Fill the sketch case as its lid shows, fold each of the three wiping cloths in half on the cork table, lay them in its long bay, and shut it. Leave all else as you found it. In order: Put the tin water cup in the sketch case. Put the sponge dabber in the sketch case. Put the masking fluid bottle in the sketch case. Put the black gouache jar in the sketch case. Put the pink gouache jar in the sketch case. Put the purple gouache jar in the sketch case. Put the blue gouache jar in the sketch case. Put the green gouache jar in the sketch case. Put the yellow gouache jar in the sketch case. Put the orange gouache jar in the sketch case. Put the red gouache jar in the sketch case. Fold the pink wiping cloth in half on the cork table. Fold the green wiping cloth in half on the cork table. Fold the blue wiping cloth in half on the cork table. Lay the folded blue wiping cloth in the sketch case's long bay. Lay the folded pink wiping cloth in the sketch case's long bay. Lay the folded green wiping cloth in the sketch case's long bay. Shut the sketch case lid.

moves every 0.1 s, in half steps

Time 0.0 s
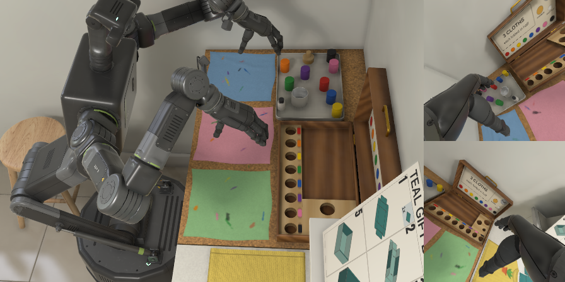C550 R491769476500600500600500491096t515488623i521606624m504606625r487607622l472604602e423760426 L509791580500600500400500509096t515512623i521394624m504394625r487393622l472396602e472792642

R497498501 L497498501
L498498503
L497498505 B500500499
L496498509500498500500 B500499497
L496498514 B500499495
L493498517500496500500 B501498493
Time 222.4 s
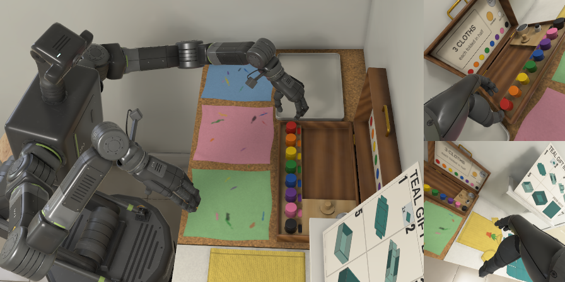C550 R450769433500600500597500477096t515488623i521606624m504606625r487607622l472604602e375760393 L530830549500600500414500551044t515482624i524424626m506424625r490459566l478461559e451812604

L523498450499510497500 B493493521
L521496454500508500500 B494494520
L521498457500508500500 B494494519
L520498458500508500500 B494495518
L518498462501508498500 B495495517
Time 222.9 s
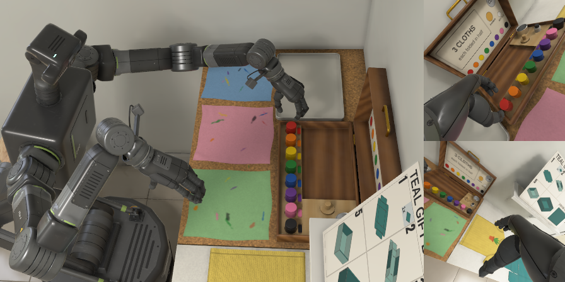C550 R452769438500600500599500484096t515488623i521606624m504606625r487607622l472604602e380760392 L529830548500600500414500551044t515482624i524424626m506424625r490459566l478461559e446809598

L516496465498506499500 B495495516
L515498469498506499500 B496496515
L513498470 B496496513
L510496473501504498500 B496497511
L510498478501504498500 B496497510
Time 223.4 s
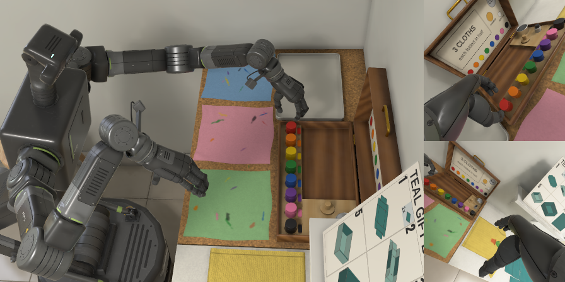C550 R454769442500600500599501488096t515488623i521606624m504606625r487607622l472604602e384760393 L529830548500600500413500550044t515482624i524424626m506424625r490459566l478461559e442807593

L508496481500504500500 B497498509
L506498487500504500500 B498498507
L505498489 B499498505
L503498492 B499498504
L501496496
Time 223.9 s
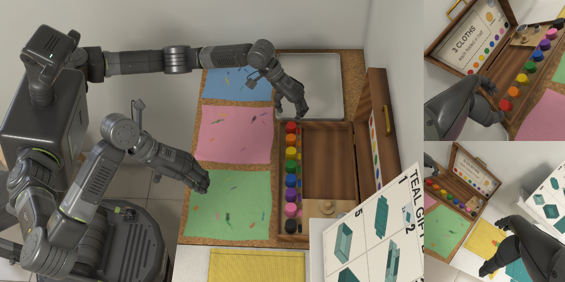C550 R455769443500600500600500491096t515488623i521606624m504606625r487607622l472604602e386760393 L529830548500600500414500550044t515482624i524424626m506424625r490459566l478461559e441805591

hold
hold
L499498502
hold
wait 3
Lt500502501i499497501m500503499
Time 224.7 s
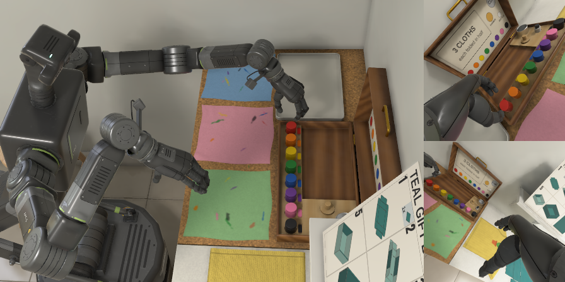C550 R454769443500600500600500491096t515488623i521606624m504606625r487607622l472604602e386760393 L529830548500600500414500550044t515482624i524424626m506424625r490459566l478461559e441805591

Lt500511501i497487501m499517489
Lt500521501i495477500m499530470
Lt500526498i493477498m500527459
Lt500520497i494483496m501515463
Lm501504478
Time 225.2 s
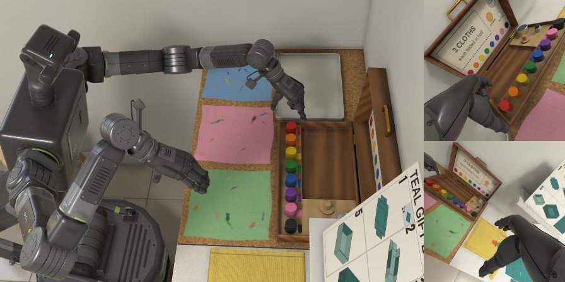C550 R454769443500600500600500491096t515488623i521606624m504606625r487607622l472604602e386760393 L529830548500600500414500550068t515510623i516397625m506456580r490459566l478461559e441805591

hold
Lm500500496
Li500497499
Lm500500499
Ri498500500m500487500r500495501
Ri496500500m500461491r500472499l501485506
Ri495500500m501443468r501440477l505454502
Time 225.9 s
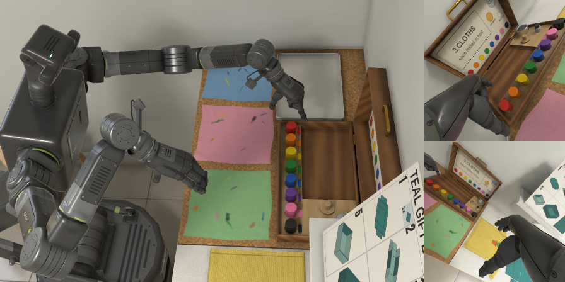C550 R454769443500600500600500491095t515488623i519606624m504591625r487598623l472602604e386760393 L529830548500600500414500550071t515512623i515396624m506456574r490459566l478461559e441805591

Rm502453453r502441452l507436478
Ri498500500m502476459r504465447l506452454
Rm501494478r502491466l504479458
Rl501499476
Rl501500496
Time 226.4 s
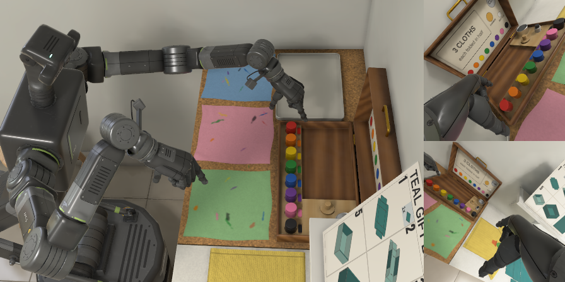C550 R454769443500600500600500491072t515488623i516605624m506544575r490540567l478538563e386760393 L529830548500600500414500550071t515512623i515396624m506456574r490459566l478461559e441805591

Rr500500499l501500498
Rl501500498
Rl500500498
Rl500501499
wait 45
R503504509500498500500t500504501i499496501 L495498504t500490502i499504501
R507510519500496500500t500510501i499491501 L493498507500502500500t500484502i499510501
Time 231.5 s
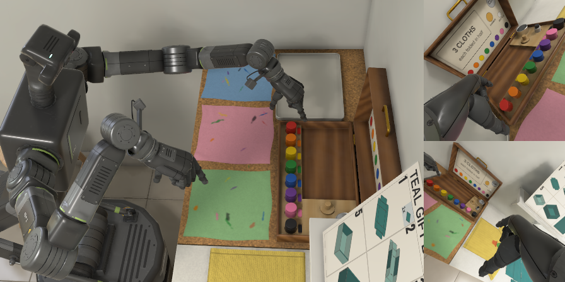C550 R455770444500600500600500491069t515490624i515603625m506544575r490540566l479539560e386760393 L529830548500600500414500550065t515508624i515399625m506456574r490459566l478461559e441805591

R514520533498492499500t500511501i500489501 L491500513501504498500t500484501i500512501
R519528541498490499500t500513500i500487500 L488500518501506498500t500488500i500509500
R525538552498486499500t500512500i500487500 L483500522501508498500t500490500i500509500
R532544561498484499500t500513500i500487500 L481500526501508498500t500493500i500510500
R537550572498482499500t500504500i500497500 L479500529503508499500t500493500i500510500
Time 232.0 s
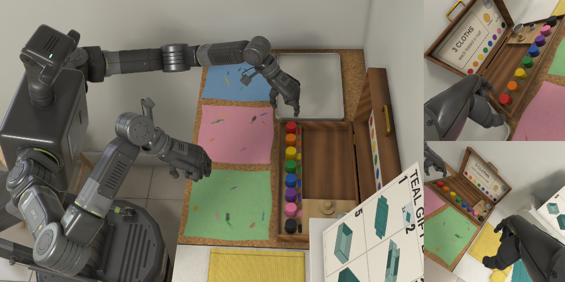C550 R461778455500600499600500501039t515509624i515583625m506544575r490540566l479539560e392761396 L526831553502600501416501555038t515489625i515416626m506456574r490459566l478461559e439807595

R539556578498480499500t500510500i500492500m500500499r500500499l500500499 L478500531503510499500i500508500
R543560581498480499500t500502500i500498500 L476500532503512499500t500497500
R543558581497480498500t500504500i500495500e555510541 L476500532501510498500t500497500
R543558581497480498500t500503500i500498500e552510541 L475498531501510498500t501500500i500503499
R541558580498480499500t500509499i501489499m500500499l501500499 L475500531503510499500t501494499i501509498m500500499r500500498l501500499
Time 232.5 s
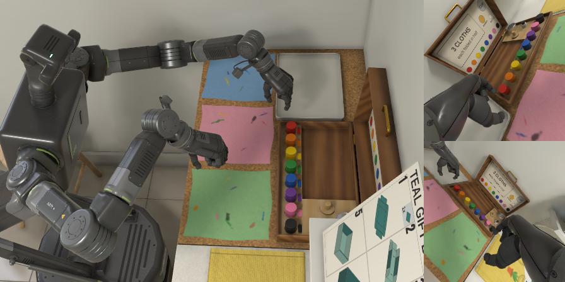C550 R472792474501600496598500518031t515515624i515578625m506544574r490540565l478539559e405763404 L521831560503600503421501562030t515485624i515424625m506457574r490459566l478461559e436810603

R541560580498480499500t500501500i500499500m500500501r500500501l501500500 L476502532503512499500t500499500i500501500m500500501r500501500l501500500
R542560578498480499500t500505500i500495500m500500501r500501500 L478502531504512498500i500498500m500500501
R541560580499478497500t500497501i500505501r500500501l500500501 L478504531502510497500m500500501r500500501
R542558578499478497500i500503500 L476506530501510498500i500498500
R541558580498480496500 L478510531501512498500
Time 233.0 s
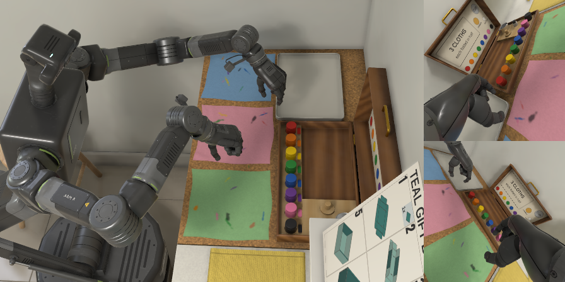C550 R482807492502600495594500535029t515517625i515577625m506544574r490540566l479539560e418769417 L516833568505600505427501568029t515484624i515423625m506457575r490460566l479461559e432812610

R541558580497480498500t500499500 L478514526503512499500
R542558578497480498500 L481518526504512498500
R542558578498480499500 L480520523501510498500
R541558577499480497500 L483524522501510498500
R541558577499478497500 L486526517501508498500
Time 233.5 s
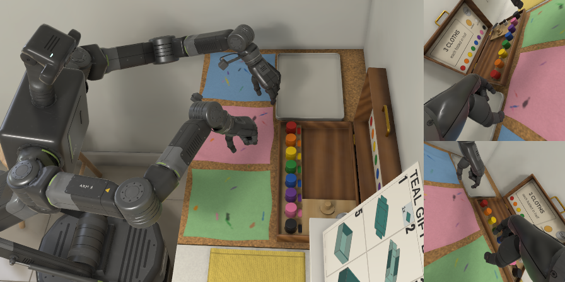C550 R493821511503600493587500550030t515516625i515578625m506544574r490540566l479539560e428776433 L512838574507600506434500575029t515484624i515423625m506457575r490460566l479461559e427815616

R543562573499480497500 L490530512501506498500
R545564570499480497500 L490534508501504498500
R546570561498482496500 L492534505
R544572550498484496500 L494534501
R533572534498488496500 L498528499
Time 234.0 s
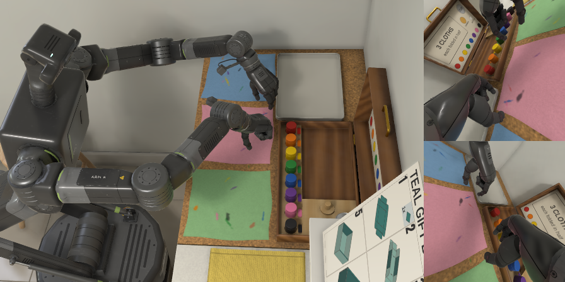C550 R504838527506600492578501562030t515516625i515578625m506544574r490540566l479539560e433786451 L511846576508599506436501576029t515484624i515423625m506457575r490460566l479461559e424819618

R520570520 L498526499
R507560507501496498500 L498520499
R501548498 L497516498
R499530497 L498510496
R499520497
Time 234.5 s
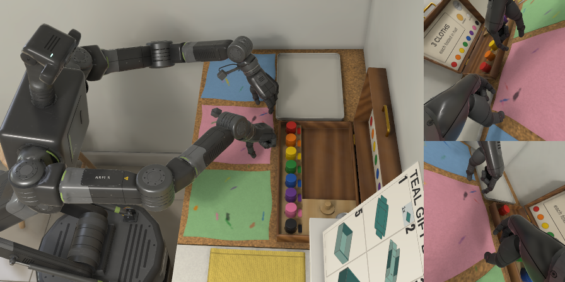C550 R506850528506599492576500565030t515516625i515578625m506544574r490540566l479539560e434794456 L511851576508599506436501576029t515484624i515423625m506457575r490460566l479461559e423821618

R498508499 L498500499
hold
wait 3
R497496498
R495494497 L497496498
hold
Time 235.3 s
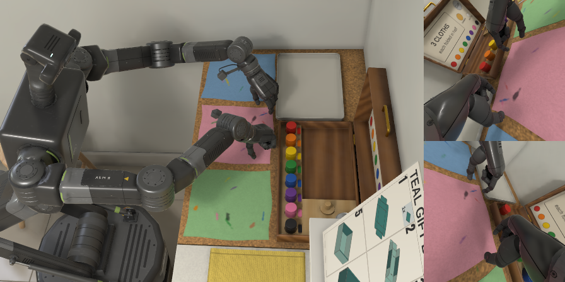C550 R506851528507599492576500564030t515516625i515578625m506544574r490540566l479539560e434795456 L511851576508599506435501576029t515484624i515423625m506457575r490460566l479461559e423821617

hold
hold
R498502499 L498502496
R498506499 L498506496500502500500
R497510498501500498500 L499510494
R498510496 L499508494498502499500
